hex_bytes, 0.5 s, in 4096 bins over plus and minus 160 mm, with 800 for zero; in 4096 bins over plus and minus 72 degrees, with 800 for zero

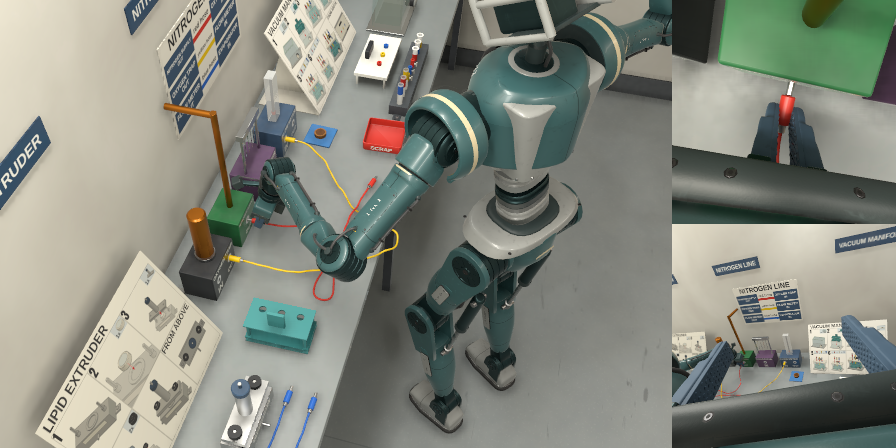R 507 839 1598, -100 7 4, 4 -3 100, 110. L -207 1438 1211, -30 95 9, 28 -1 96, 12. Base. Camera 1497, -1 77 64, 100 1 0

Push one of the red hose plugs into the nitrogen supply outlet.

8008008008008008000008887FE82E80380A800FFF800800800
